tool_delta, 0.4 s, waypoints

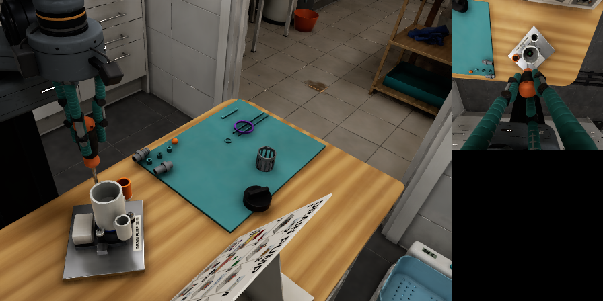R -204 431 504, 1 100 -2, 12 -2 -99, 31. Base. Camera 672, 5 65 75, 100 -8 0

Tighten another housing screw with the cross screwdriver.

R498502500500502394487
